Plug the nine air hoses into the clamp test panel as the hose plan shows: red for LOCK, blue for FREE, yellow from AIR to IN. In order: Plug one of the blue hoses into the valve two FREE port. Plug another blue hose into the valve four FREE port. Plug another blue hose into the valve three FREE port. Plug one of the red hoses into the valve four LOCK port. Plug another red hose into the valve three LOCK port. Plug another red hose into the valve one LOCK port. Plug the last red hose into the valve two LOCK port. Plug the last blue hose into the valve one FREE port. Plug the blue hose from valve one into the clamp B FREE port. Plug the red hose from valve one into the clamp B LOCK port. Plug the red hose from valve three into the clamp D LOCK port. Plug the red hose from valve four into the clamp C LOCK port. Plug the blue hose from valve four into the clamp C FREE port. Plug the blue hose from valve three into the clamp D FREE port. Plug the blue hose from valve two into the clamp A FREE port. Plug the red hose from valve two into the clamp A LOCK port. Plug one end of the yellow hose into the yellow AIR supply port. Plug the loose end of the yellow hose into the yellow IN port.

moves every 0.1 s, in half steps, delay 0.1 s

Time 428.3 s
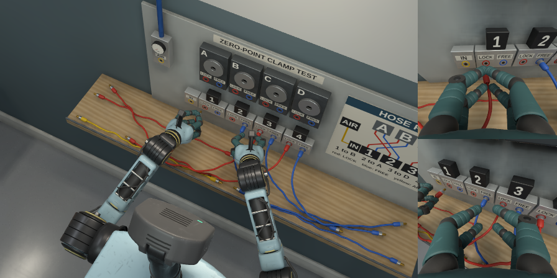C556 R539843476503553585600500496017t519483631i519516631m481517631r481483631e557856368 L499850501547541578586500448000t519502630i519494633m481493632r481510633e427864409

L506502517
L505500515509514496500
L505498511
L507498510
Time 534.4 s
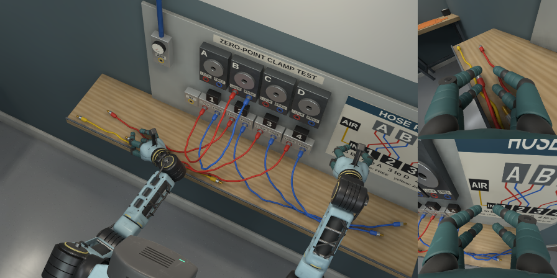C556 R605805442528553580594500467017t519483631i519517631m481517631r481483631e566837358 L452878501444540573583521552017t519517631i519484631m481483631r481517631e440860396

L499504507513500478500
L493508499517500471500
L489508496518500473500
L492508497513500480500
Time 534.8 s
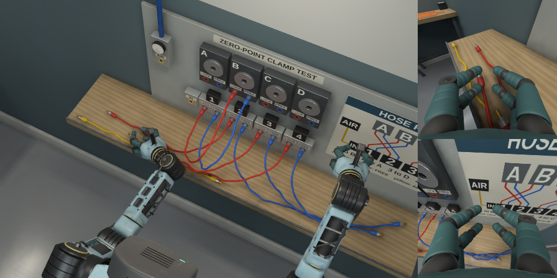C556 R605805442528553580594500467017t519483631i519517631m481517631r481483631e566836358 L453879502449541576584507553017t519517631i519484631m481483631r481517631e440860396

hold
hold
Lt500494500i500505500m500505500r500496500
Lm500505500
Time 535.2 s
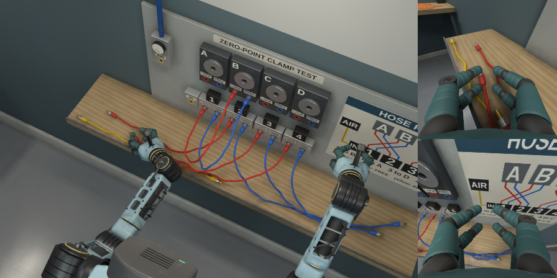C556 R605805442528553580594500467017t519483631i519517631m481517631r481483631e566836358 L453879502451541577585500553017t519517631i519484631m481483631r481517631e439861394

Lt500494500i500505500r500496500
Lt500494500i500505500m500505500r500496501
Lt500494500i500505500m500506500r500496501
Lt500494500i500505500r500495500
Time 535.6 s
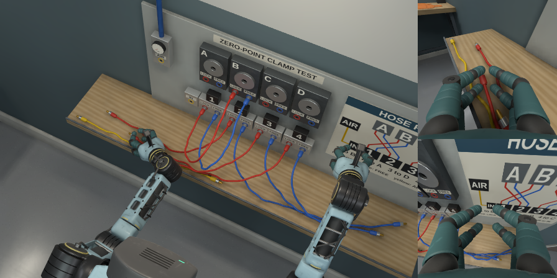C556 R605805442528553580594500467017t519483631i519517631m481517631r481483631e566836358 L452879502451541577585500553003t519509631i519489631m481485632r481512631e439861394

Lt500494500i500505500m500501500r500494500
Lt500494500i500506500m500500499r500494500
Lt500495499i500507499r500494500
Li500508499m500501499r500494499
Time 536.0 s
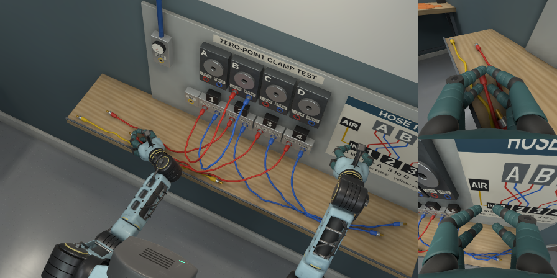C556 R605805442528553580594500467017t519483631i519517631m481517631r481483631e566836358 L452879502451541577585500553000t519504633i519492633m481485632r481507632e439861394

Lt500493497i500509496m500508498r500494497
Lt500490496i500513494m500512496r500491495
hold
hold
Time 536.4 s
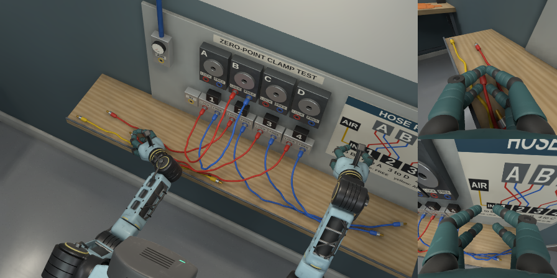C556 R605805442528553580594500467017t519483631i519517631m481517631r481483631e566836358 L452879502451541577585500553000t519504633i519492633m481485631r481505631e439861394

L497498499r500491496
L496492497500502500500t500491495m500511496
L500480491497506499500t500490495i500515493m500513496r500489495
L505466482497512499500t500489494i500516492m500514495r500488494e484508490
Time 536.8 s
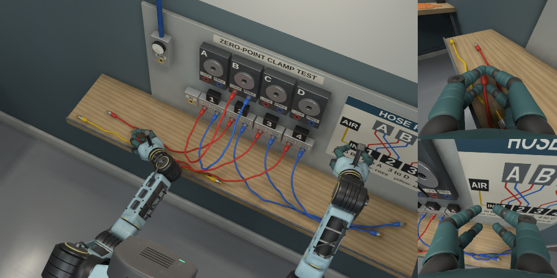C556 R605805442528553580594500467017t519483631i519517631m481517631r481483631e566836358 L452879502452541578585500553000t519503632i519492633m481485631r481505631e439861394

L516452470493522499500t500489494i500517491m500515494r500487493
L528444462489532496500t500488493i500518490m500516493r500485492
L538438454485540496500t500487494i500520490m500517493r500484492
L541436453484544495500t500486493i500521489m500519492r500483491
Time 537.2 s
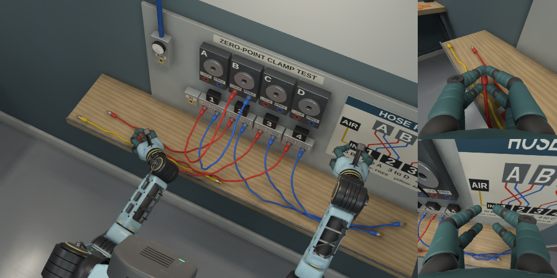C556 R605805442528553580594500467017t519483631i519517631m481517631r481483631e566836358 L456872498463545581591501541000t519503632i519492632m481486631r481505631e436863391

L545434451482546495500i500522488m500520491r500482490
L546434453482548495500t500485492i500523488m500521491r500480489e485504496
L548430454482548495500t500484491i500524486m500522489r500479488e489498510
L551422455483548497500t500483491i500525486m500523489r500478487
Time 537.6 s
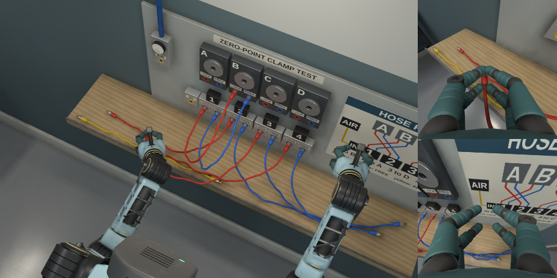C556 R605805442528553580594500467017t519483631i519517631m481517631r481483631e566836358 L463861490485554583599501517000t519503632i519492632m481486631r481505631e433865387

L556410456486546498500t500483490i500527485m500525488r500477486
L562398458487546500500t500482490i500528484m500526487r500476485
L567388460487546500500t500481489i500529483m500527486r500475484
L570382461486546503500i500530481m500528485r500474483e546452571
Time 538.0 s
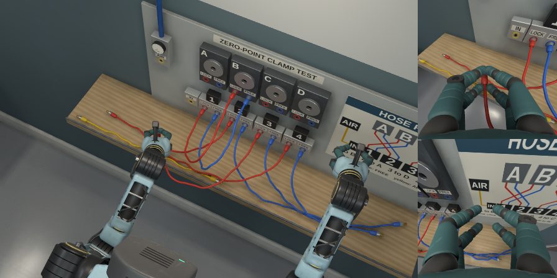C556 R605805442528553580594500467017t519483631i519517631m481517631r481483631e566836358 L473847483506561579600501491000t519502632i519492632m481486631r481505631e434864391

L570380461486546503500t500480488i500531480m500529484r500473482e553440576
L570380461486544503500t500479487i500532479m500530483r500472481e557432574
L573382457489544501500i500533478m500531482r500471480
L576384455492542502500t500478486i500534477m500532481r500470479
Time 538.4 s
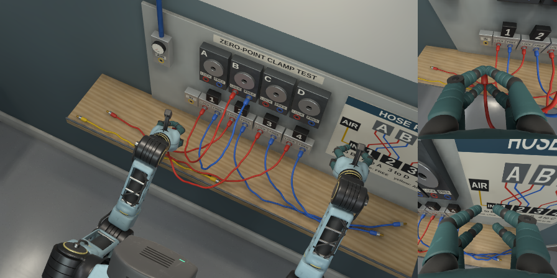C556 R605805442528553580594500467017t519483631i519517631m481517631r481483631e566836358 L485829477524567571594501467000t519502632i519492632m481486631r481505631e442855402

L582390453497538499500t500477485i500535476m500533480r500469478
L590400451501534497500i500536475m500534480r500468477
L597420447504528496500t500476485i500536474m500535479r500467476
L605440446506522495500t500476484i500537473m500536478r500466475
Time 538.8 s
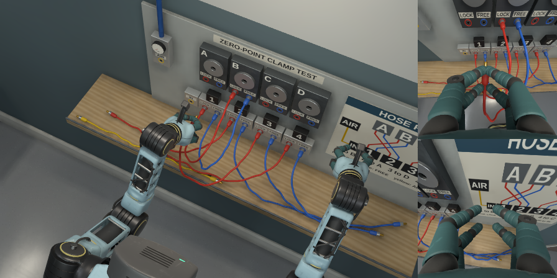C556 R605805442528553580594500467017t519483631i519517631m481517631r481483631e566836358 L499811469538568563585500448000t519502631i519492632m481486631r481505631e453843410

L614464441508518494500t500478486i500534476m500533481r500469478
L622480440508514494500t500479487i500533478m500531482r500470480e547484479
L625490438508510494500t500478486i500534477m500532481r500469479e542486477
L626492440510508493500t500477485i500535475m500533480r500468477e530482489
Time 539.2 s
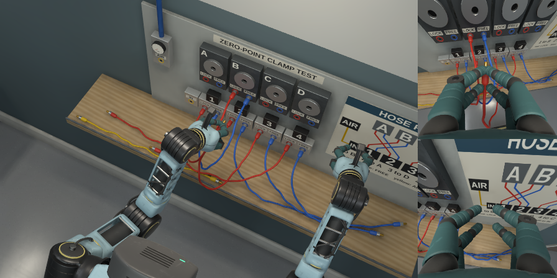C556 R605805442528553580594500467017t519483631i519517631m481517631r481483631e566836358 L518805460546564561580500440000t519502631i519492632m481486631r481505631e462838408

L624494449511506490500i500536475m500534479r500467476e522476500
L624498461513504489500t500476484i500537473m500535478r500466475e518474505
L620504490516496488500t500475483i500538472m500536477r500466474e514468511
L616508518519486484500i500539471m500537476r500465473e514462511
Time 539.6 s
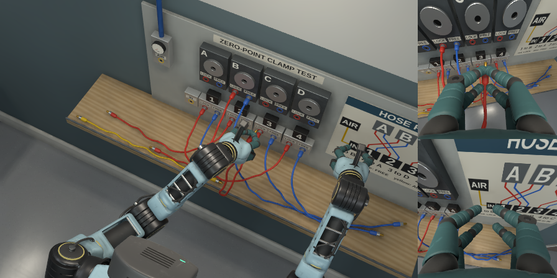C556 R605805442528553580594500467017t519483631i519517631m481517631r481483631e566837358 L539805453550559564578501438000t519502631i519492632m481486631r481505631e467834407

L611514543522480482500t500474482i500539470m500538475r500464472e520462504
L604520556524480481500i500540469m500539474r500463471e521456505
L588528557521486483500t500473481i500541468m500540473r500462470e521462501
L571534549516494488500t500472480i500542466m500540471r500462468
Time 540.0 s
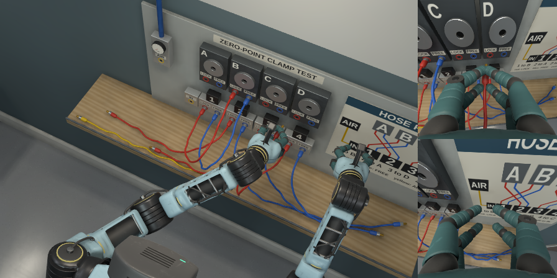C556 R605805442528553580594500467017t519483631i519517631m481517631r481483631e566837358 L558807459546547575585501447000t519502631i519492632m481486631r481505631e471827408

L548532539509502491500i500542465m500541470r500461467
L530528525504506496500t500471479i500543464m500542469r500460466
L513516513t500471478i500544463m500543468r500460465
Lt500470477i500544461m500543467r500459463
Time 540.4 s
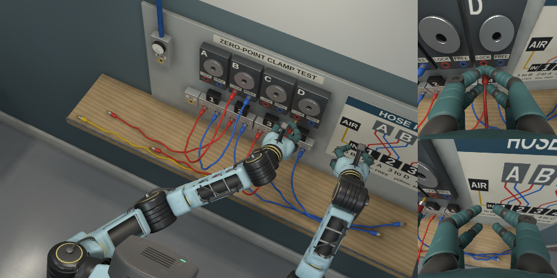C556 R605805442528553580594500467017t519483631i519517631m481517631r481483631e566837358 L567812465548541578585501447000t519501631i519492632m481486631r481505631e473823407

Li500545460m500544466r500459462
Lt500469476i500546458m500545464r500458461
Li500546457m500545463r500458459
Lt500469475
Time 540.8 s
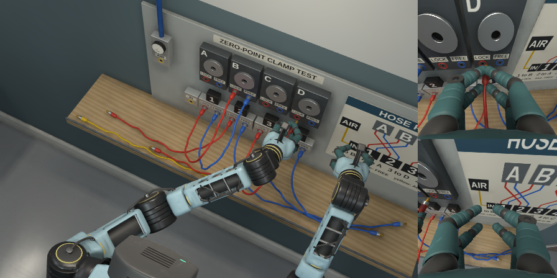C556 R605805442528553580594500467017t519483631i519517631m481517631r481483631e566837358 L567812466549541577585500447000t519501631i519492632m481486631r481505631e473823407

hold
Lr500457460
hold
Lt500469476
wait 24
L502500508487492506500e517458498
L506500517475486512500e533416495
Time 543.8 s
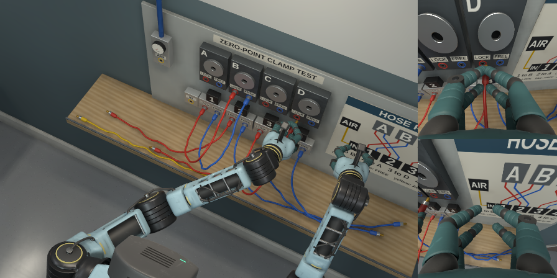C556 R605805442528553580594500467017t519483631i519517631m481517631r481483631e566837358 L567812466549541577585500447000t519501631i519492632m481486631r481505631e473823407

L512502521466482517500e549376482
Re500498500 L511502517464480518500e551346463
L500498513473484513500e539370465
Le522420476
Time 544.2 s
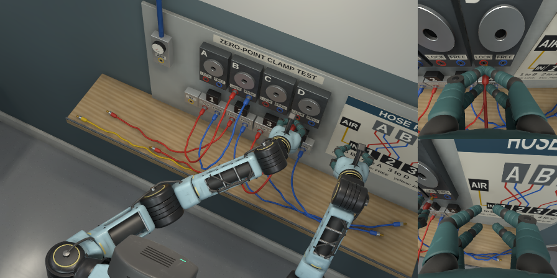C556 R605805442528553580594500467017t519483631i519517631m481517631r481483631e566836357 L570814469539556574589500454000t519501631i519492632m481486631r481505631e479807405

L486490507494494501500
hold
L493498499
hold
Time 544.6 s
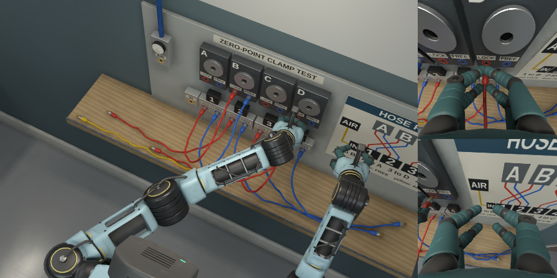C556 R605805442528553580594500467017t519483631i519517631m481517631r481483631e566836358 L569813471533562572591500458000t519501631i519492632m481486631r481505631e482797402

hold
hold
hold
hold
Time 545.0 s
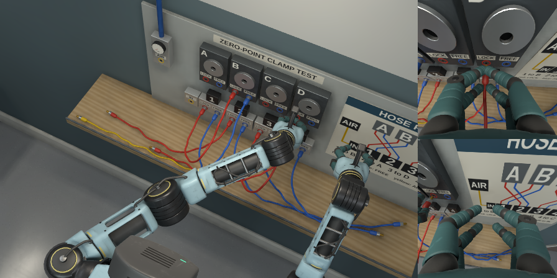C556 R605805442528553580594500467017t519483631i519517631m481517631r481483631e566837358 L569813470533562572591500458000t519501631i519492632m481486631r481505631e482797402

R494498501 L490498498 B500499500
R489498501 L487498500 B500497500
R483498502 L481498503 B501494500
R478498504 L475500504 B502491500
R472500507 L471500505 B502488500
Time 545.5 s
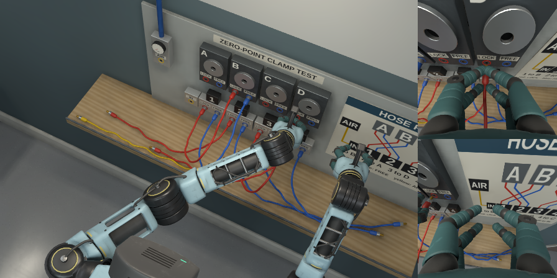C556 R605805442528553580594500467017t519483631i519517631m481517631r481483631e567837357 L569813470533562572591499458000t519501631i519492632m481486631r481505631e482799404

R469500509 L466500508 B502486500
R464498509 L462500508 B502485500
R462498508 L462498508 B503485500
R460498509 L460498509 B503485500
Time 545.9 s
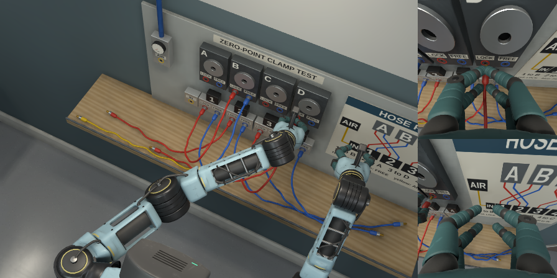C556 R606805442528553580594500467017t519483631i519517631m481517631r481483631e570837357 L570813470533562572591500458000t519501631i519492632m481486631r481505631e482804408

R461498511 L462500510 B502486500
R467498510 L464500509 B502488500
R470498506 L470500506 B502490500
R476498505 L474498506 B501492500
